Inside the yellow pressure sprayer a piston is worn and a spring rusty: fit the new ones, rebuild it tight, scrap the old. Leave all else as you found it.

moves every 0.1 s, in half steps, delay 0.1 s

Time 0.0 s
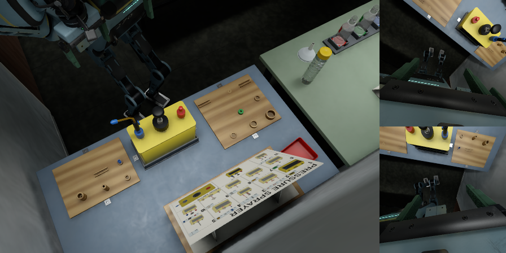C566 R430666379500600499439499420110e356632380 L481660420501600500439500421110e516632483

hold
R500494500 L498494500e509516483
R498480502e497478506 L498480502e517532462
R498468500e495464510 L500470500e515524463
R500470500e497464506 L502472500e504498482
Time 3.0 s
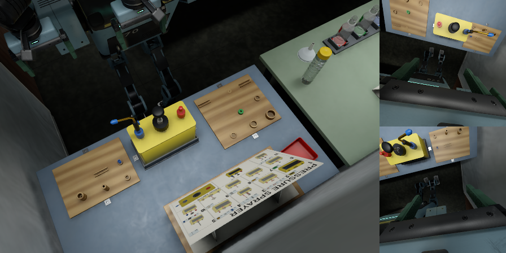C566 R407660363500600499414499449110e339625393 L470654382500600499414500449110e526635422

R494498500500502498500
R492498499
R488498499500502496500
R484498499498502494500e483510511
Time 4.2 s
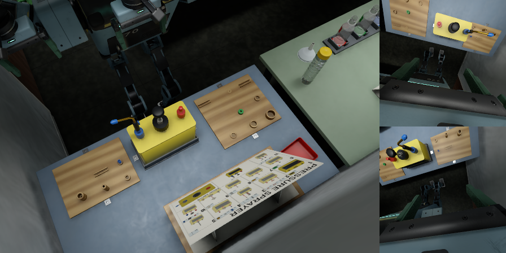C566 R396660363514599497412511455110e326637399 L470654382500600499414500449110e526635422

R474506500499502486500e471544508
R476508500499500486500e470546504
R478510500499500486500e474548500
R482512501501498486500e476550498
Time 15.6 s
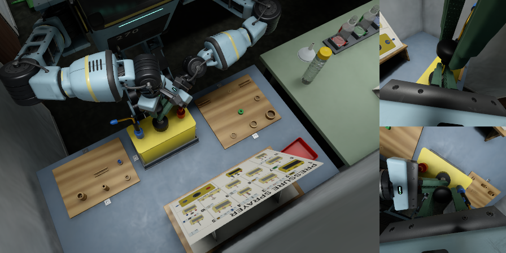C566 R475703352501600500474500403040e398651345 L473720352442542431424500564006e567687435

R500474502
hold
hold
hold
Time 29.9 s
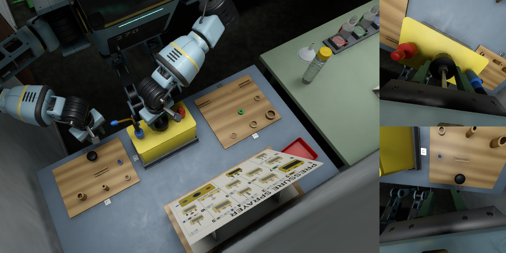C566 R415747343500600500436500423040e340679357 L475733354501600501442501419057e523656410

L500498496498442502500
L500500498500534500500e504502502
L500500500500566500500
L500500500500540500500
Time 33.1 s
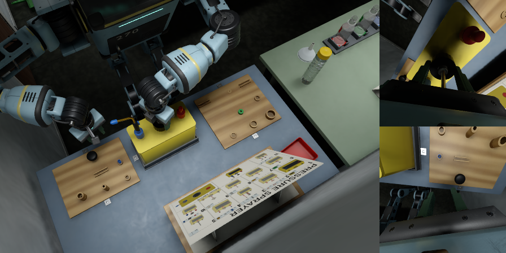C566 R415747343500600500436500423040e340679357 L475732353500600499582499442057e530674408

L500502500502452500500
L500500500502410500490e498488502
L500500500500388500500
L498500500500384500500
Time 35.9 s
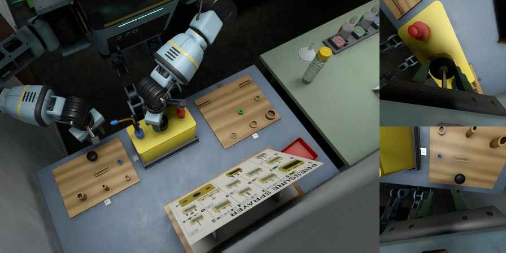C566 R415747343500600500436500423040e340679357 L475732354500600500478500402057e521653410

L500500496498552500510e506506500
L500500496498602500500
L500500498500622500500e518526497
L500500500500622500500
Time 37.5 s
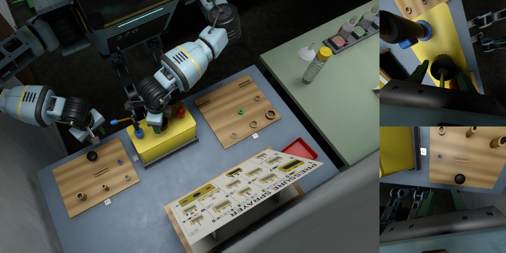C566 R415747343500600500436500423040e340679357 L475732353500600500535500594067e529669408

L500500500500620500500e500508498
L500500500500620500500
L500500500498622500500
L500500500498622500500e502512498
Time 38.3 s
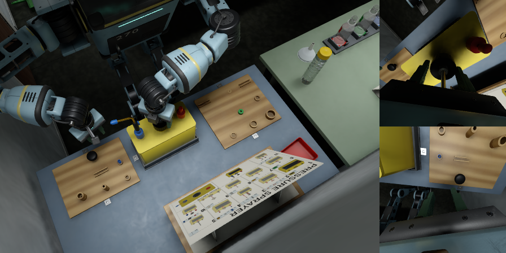C566 R415747343500600500436500423040e340679357 L475732353500600500591500459057e530673408

hold
L500500500500496500500
L500500500500458500500
L500500500500412500490
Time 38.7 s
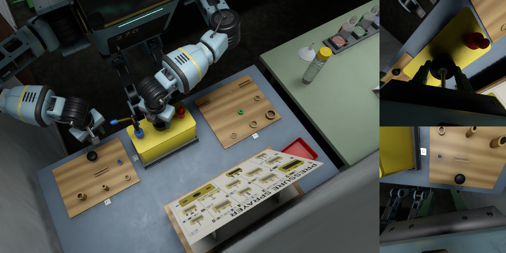C566 R415747343500600500436500423040e340679357 L475732353500600500595500468057e530673408

L498500500500388500500e498492500
L498500500500380500500
L498500500500380500500e496486500
L496500500500380500500
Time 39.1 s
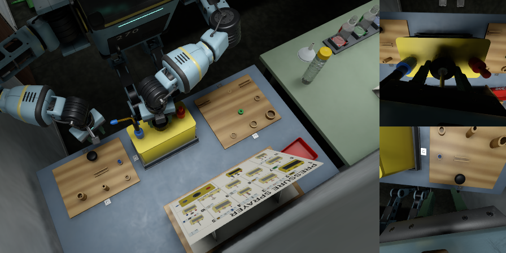C566 R415747343500600500436500423040e340679357 L475732353500600500586500551057e530671408

L496500500500380500500e494482500
L496500500500380500500
L496500498500380500500
L496500498500378502500e494484499
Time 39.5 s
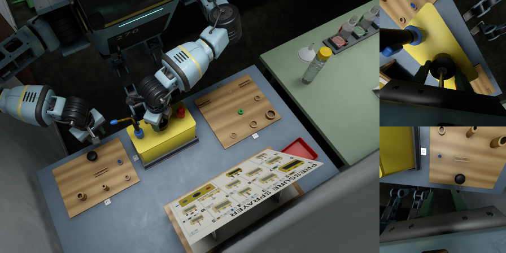C566 R415747343500600500436500423040e340679357 L476732353500600499514500599057e529668408

L496500498500378502500
L494500497500378502500
L494500497500380502500e490482501
L496500496500380502500
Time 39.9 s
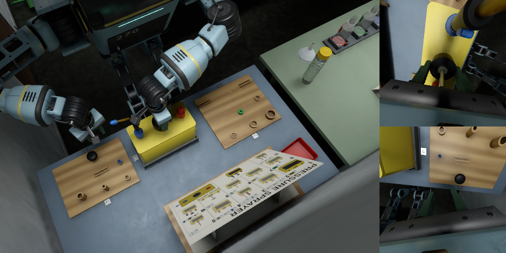C566 R415747343500600500436500423040e340679357 L475732354501600500431501573057e528664409

L496500494500378502500e492482503
L496500494500378502500
L496500494500378502500e490478505
L498500496498380502500
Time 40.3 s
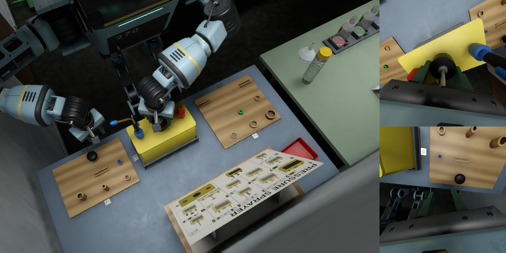C566 R415747343500600500436500423040e340679356 L475731354501600501400501491057e526660409

L498500496498380502500
L498498494498378500500e486478503
L498498494498378500500
L498498494498382502500e485470507
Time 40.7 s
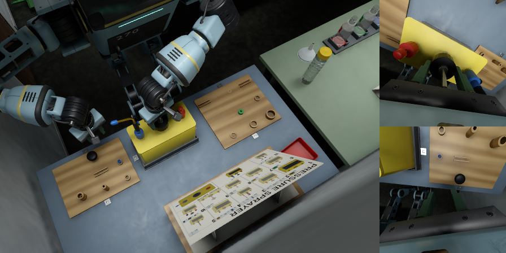C566 R415747343500600500436500423040e340679357 L475732354501600501444501417057e523656410

L500496496498420500500
L500494496498466500500
hold
hold
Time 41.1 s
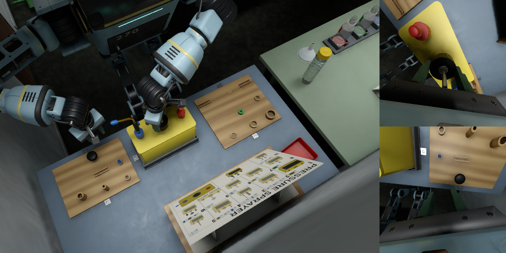C566 R415747343500600500436500423040e340679357 L475731354500600500478500402057e521653411

hold
L500472498
R502498502 L500442498
R515482511500496500500 L500408498
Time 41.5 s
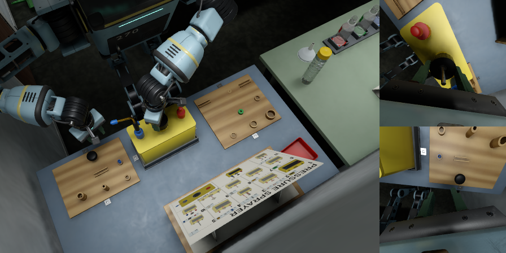C566 R415747343500600500436500423040e340679356 L475725353500600499478499402057e522650412

R534462521500490500500 L502390502e496454522
R555438534500484500500 L515398509500504500500e504454524
R570424544500482502500 L530426520500510500500e524464528
R582416547500480502500 L561462539500518500500e561474539
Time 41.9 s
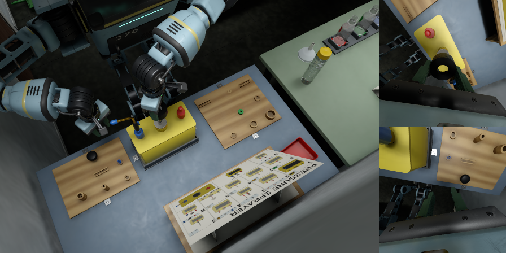C566 R426735350500600499444500417040e349672351 L478705355500600499475499403057e524641417

R586418545502482500500 L591494557502524500500e590484551
R590420543502486500500 L606508566502528500500e603492562
R593424538500486500500 L606514570502530500500e602500568
R600434524500484500500 L602528568500530500500e596512568
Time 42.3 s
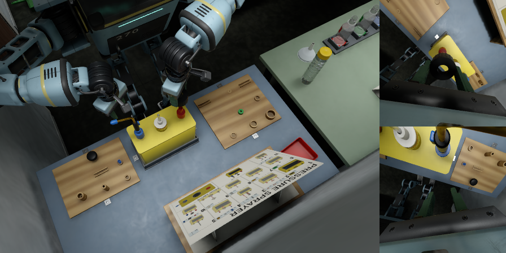C566 R445718359500600500454500411040e369660344 L499705368500600499456500410057e544639430

R609444505500482500500 L598544564500528500500e588522565
R613466479500478500500 L585570555502526500500e575536552
R607488459500478498500 L568592545502524500500e559544535
R581520457500482498500 L551610534502520500500e546552518
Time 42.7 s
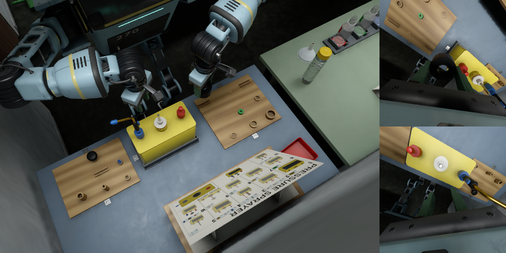C566 R469710357499600500468500405040e393655343 L517719380500600500439500421057e561646441

R552542468500486498500 L536614527500516498500e535552509
R523552482 L532622525500514498500e528558502
R505542494 L530618524500514500500e524558500
R498524500 L530618526500514500500e522558500
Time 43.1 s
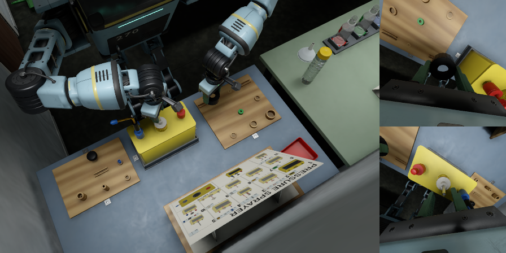C566 R476718352500600500474500403040e399660342 L524745386500600500430500428057e567658442

L530618524498514500500
Re496498500 L526606520498512500500e520576504
R500502500 L519596516500510500500e514574501
L511578509e503556494
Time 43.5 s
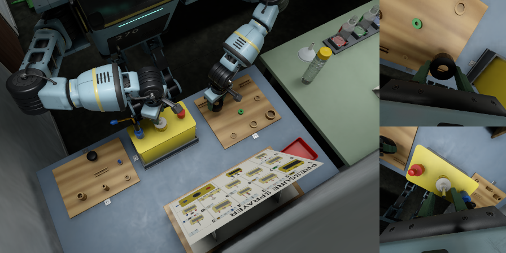C566 R476720353500600500474500403040e399660342 L530768390499600500424500435057e571674442

L504564502e499550492
L500550500500500498500e502548498
L500530500e502536502
L500514500
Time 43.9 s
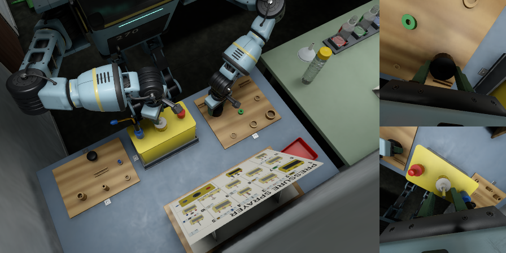C566 R476720353500600500474500403040e399660342 L530779390500600500424500436057e572683442

hold
hold
hold
R500522498 L502504502
R500542496 L504500504500500500521
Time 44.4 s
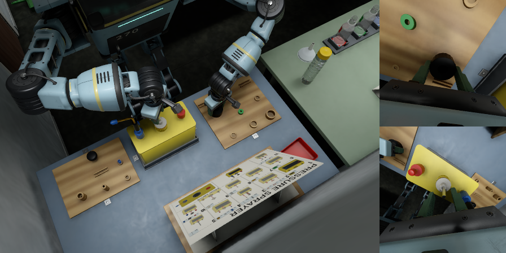C566 R476720353500600500474500403040e399661341 L530779390500600500424500436057e572683442

R500548496
R502540498500500500473
R500522498
R500508500
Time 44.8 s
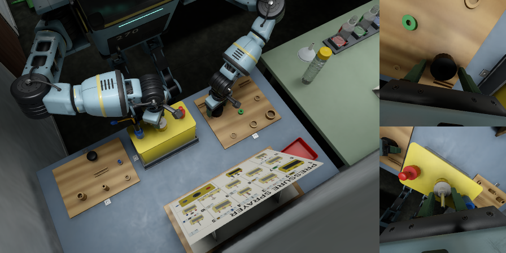C566 R475729352500600500474500403030e400665340 L531779391500600499424500436078e572683442

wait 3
R500500500500500500492
hold
L500496500
L500478500
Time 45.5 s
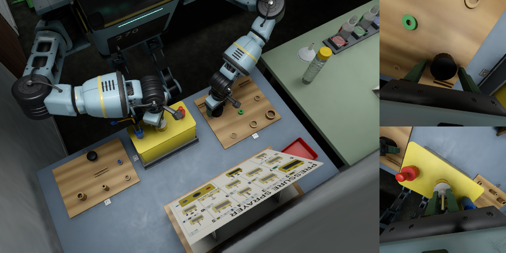C566 R475729352500600500474500403019e400665340 L531778391500600500424500436078e572683442

L500452498500504500500
L496420494492518495500
L491396491481536488468e506434522
L487386485471556484500e509426531
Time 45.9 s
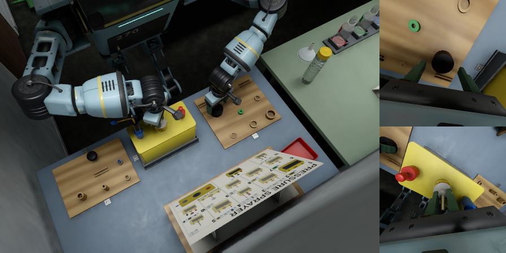C566 R476729352500600500474500403019e400665340 L530766390503600495418499443078e573673446

L482386481463568485500e508434544
L472386478455572488500e513446557
R500502500 L460390479451570492500e518464567
L446394476448566498500e517482565
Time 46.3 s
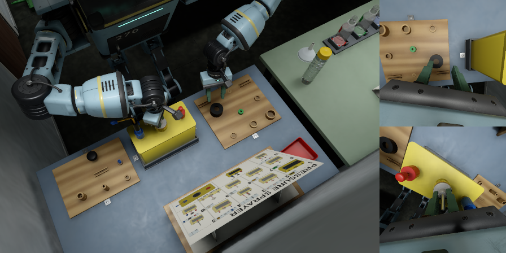C566 R475729352500600500474500403019e399665340 L525741386503593464401499489046e576662458

L432398478446562504500e517498559
L420410479449552510500e513510539
L420426482453542514500e510518523
L437448487467528513500
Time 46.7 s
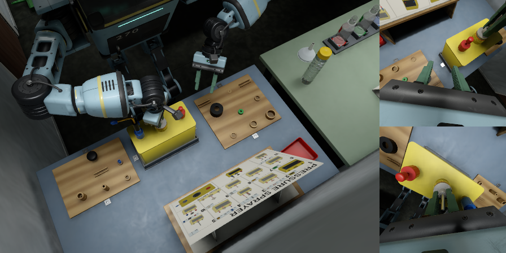C566 R475729352500600500474500403019e399665340 L510720382478572435405500532046e579662467

L459470493479516510500
L480488496
hold
hold
